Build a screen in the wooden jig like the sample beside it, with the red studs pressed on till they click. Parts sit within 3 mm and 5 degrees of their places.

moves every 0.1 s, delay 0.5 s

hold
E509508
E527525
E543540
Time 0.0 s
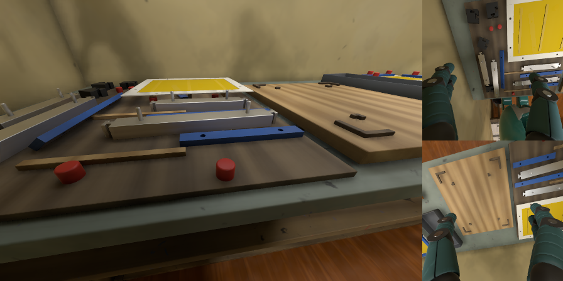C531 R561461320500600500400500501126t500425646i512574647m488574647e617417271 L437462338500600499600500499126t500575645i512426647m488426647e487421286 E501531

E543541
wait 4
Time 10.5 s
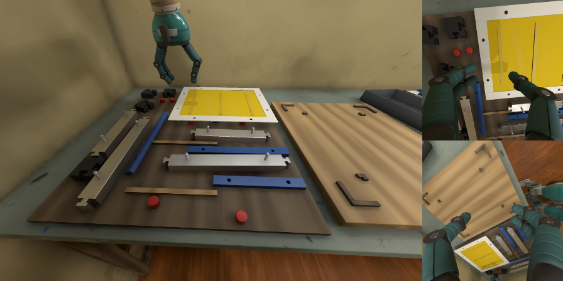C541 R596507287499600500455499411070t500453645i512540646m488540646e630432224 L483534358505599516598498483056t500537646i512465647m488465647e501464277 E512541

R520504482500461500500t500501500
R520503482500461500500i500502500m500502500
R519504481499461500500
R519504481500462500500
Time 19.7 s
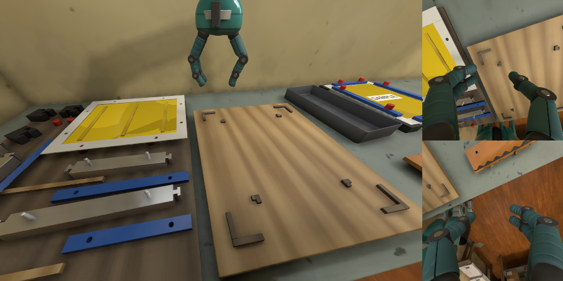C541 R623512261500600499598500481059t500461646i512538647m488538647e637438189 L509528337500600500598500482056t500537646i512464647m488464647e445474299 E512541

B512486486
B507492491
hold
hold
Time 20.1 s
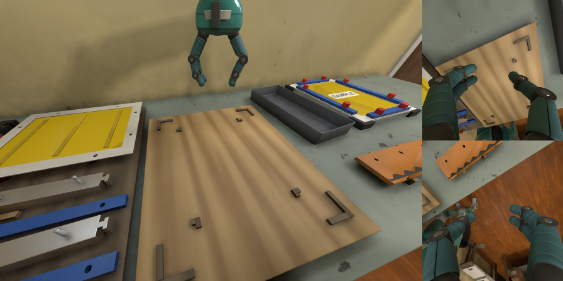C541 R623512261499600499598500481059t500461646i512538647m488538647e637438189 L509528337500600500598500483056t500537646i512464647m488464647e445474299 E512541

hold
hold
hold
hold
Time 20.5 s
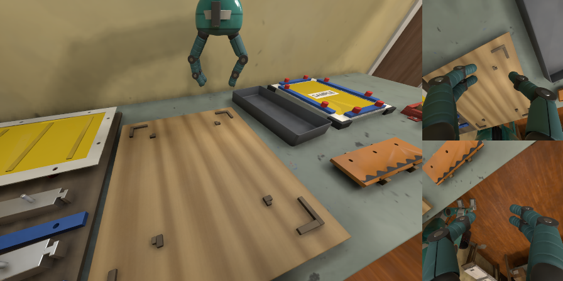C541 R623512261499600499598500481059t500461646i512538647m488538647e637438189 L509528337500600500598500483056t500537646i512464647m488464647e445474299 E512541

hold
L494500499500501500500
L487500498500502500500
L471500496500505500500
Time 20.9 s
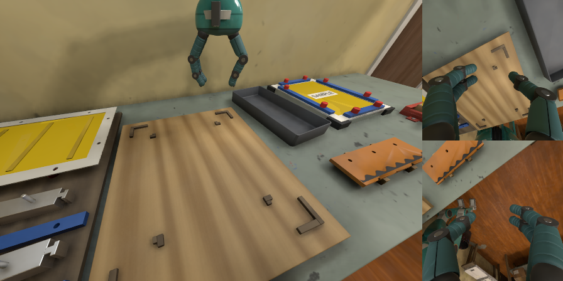C541 R623512261500600499598500481059t500461646i512538647m488538647e638438190 L509528337500600500598500483056t500537646i512464647m488464647e445474299 E512541

L455500494500509500500
L442501492500511500500
L436502490500512501500
L435503490500512501500e441495482
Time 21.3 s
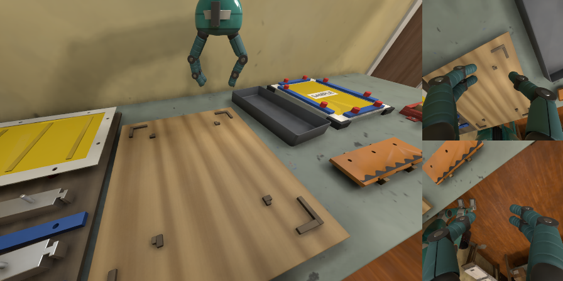C541 R623512261500600499598500481059t500461646i512538647m488538647e637438190 L508528337500600500598500482056t500537646i512464647m488464647e444474299 E512541

L435504491499512501500
L435505491499512501500
L435506491500512500500
L435506491500512500500
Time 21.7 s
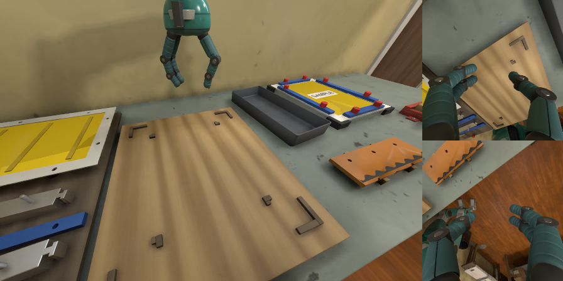C541 R623512261500600499598500481059t500461646i512538647m488538647e637438189 L491528335500600501596500471056t500537646i512464647m488464647e427475297 E512541

L435507490500512501500
L436508490500512501500
L435508491500512501500
L435508491500512500500e472479465
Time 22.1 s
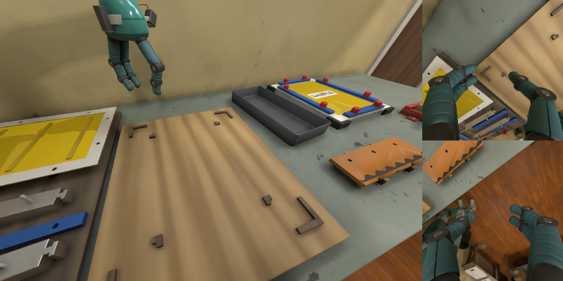C541 R623512261499600499598500481059t500461646i512538647m488538647e637438189 L463530331499600501589501454056t500537646i512464647m488464647e402473288 E512541

L435508491500512500500e476477465
L435508491500512501500e481479468
L435508491500512501500
L435509491500512501500
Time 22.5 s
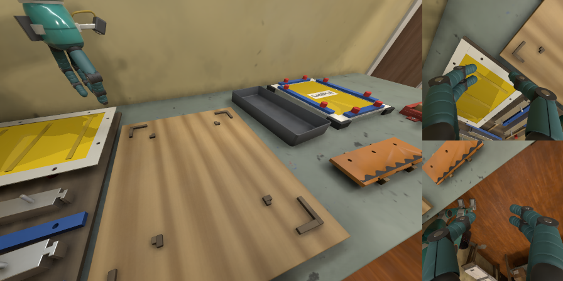C541 R623512261499600499598500481059t500461646i512538647m488538647e637438189 L435533326499600502579502439056t500537646i512464647m488464647e383469273 E512541

L435507491500512500500
L435507490500513500500
L435507491501513501500
L438506491501512501500
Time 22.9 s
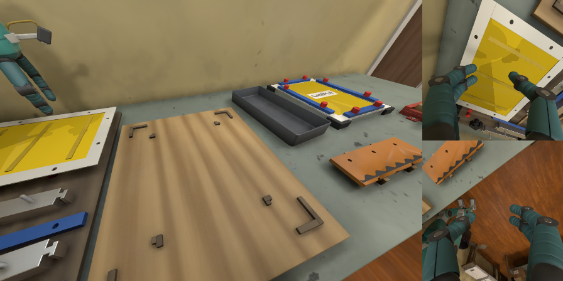C541 R623512261500600499598500481059t500461646i512538647m488538647e637438189 L407536322499600502567503426056t500537646i512464647m488464647e373460258 E512541

L442506492500511501500
L452505493500509500500
L464504495500507500500
L479502497500505501500
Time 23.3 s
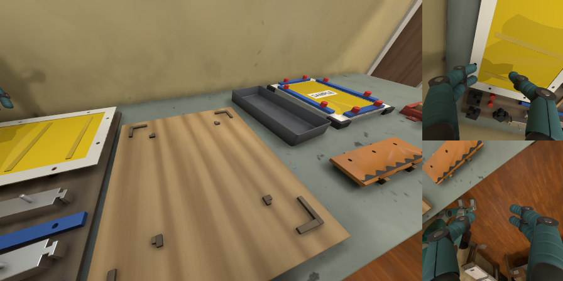C541 R623512261500600499598500481059t500461646i512538647m488538647e637438189 L379539318499600502553502415056t500537646i512464647m488464647e369453248 E512541

L490502498
hold
hold
L500500500
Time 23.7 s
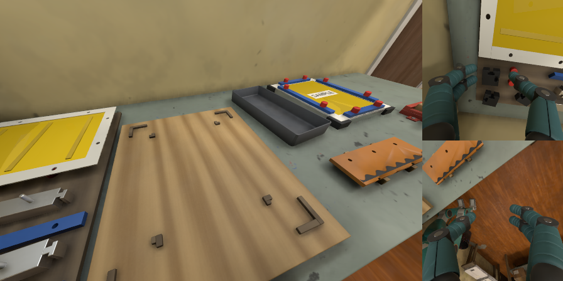C541 R623512261500600499598500481059t500461646i512538647m488538647e637438189 L355541314499600503539503408056t500537646i512464647m488464647e368453245 E512541

hold
L500501500
L500507499
L500514497
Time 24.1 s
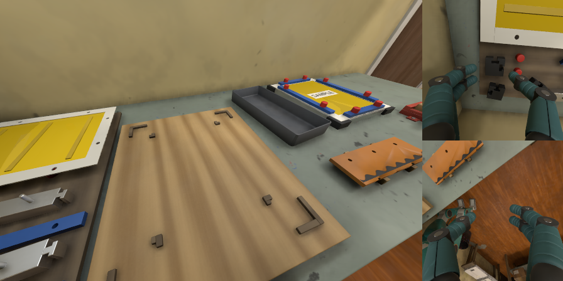C541 R623512261500600499598500481059t500461646i512538647m488538647e637438189 L348542313498600503535503406056t500537646i512464647m488464647e368454246 E512541

L500518497
L500519498
L500517500
L500513500t500495500i500505500m500505500
L500508500t500489500
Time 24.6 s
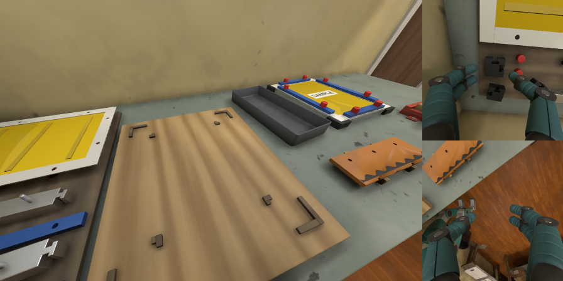C541 R623512261500600499598500481059t500461646i512538647m488538647e637438190 L348544313498600503535503406056t500537646i512464647m488464647e368455246 E512541

L500505500t500495500i500505500m500505500
Lt500494500i500506500m500506500
Lt500496500i500506500m500506500
Lt500496499i500502499m500502499
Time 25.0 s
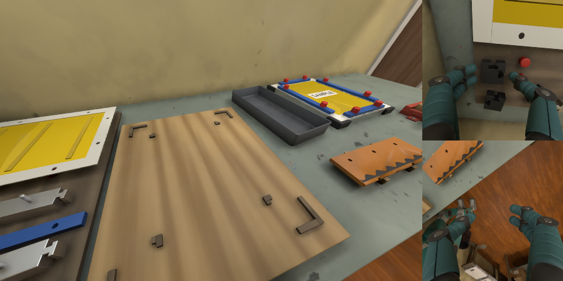C541 R623512261500600499598500481059t500461646i512538647m488538647e637438190 L348552313498600503535503406056t500537646i512465647m488465647e367459247 E512541

Lt500489497i500507498m500506498
Lt500482494i500512496m500511496
Lm500512497
Li500513497m500513497
